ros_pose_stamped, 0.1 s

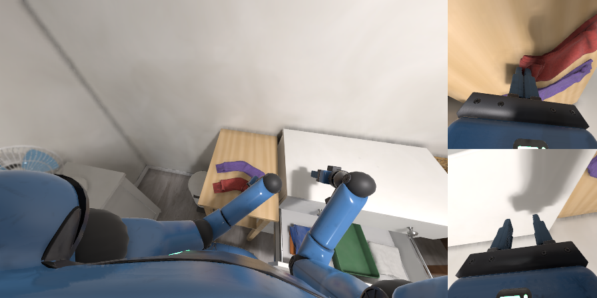R 507 -342 456, 59 0 -81, 1 100 0, 44. L 444 -60 318, 25 24 -94, 44 83 34, 6. Base. Head 11 52. Camera 104 15 1054, 61 12 -78, 20 -98 0
right_pose: {position: {x: 0.5069, y: -0.3425, z: 0.4565}, orientation: {x: 0.004, y: 0.951, z: -0.001, w: 0.309}}
right_gripper: {position: 0.0435}
left_pose: {position: {x: 0.4438, y: -0.0596, z: 0.3182}, orientation: {x: 0.248, y: 0.952, z: 0.152, w: 0.094}}
left_gripper: {position: 0.0059}
base: {forward: 0.0000, left: 0.0000, turn_left: 0.000}
head: {pan: 0.200, tilt: 0.900}

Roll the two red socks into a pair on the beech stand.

right_pose: {position: {x: 0.5071, y: -0.3425, z: 0.4563}, orientation: {x: 0.004, y: 0.951, z: -0.001, w: 0.308}}
left_pose: {position: {x: 0.4446, y: -0.0575, z: 0.3168}, orientation: {x: 0.248, y: 0.952, z: 0.152, w: 0.094}}
left_gripper: {position: 0.0043}
base: {forward: -0.0001, left: 0.0000, turn_left: 0.000}
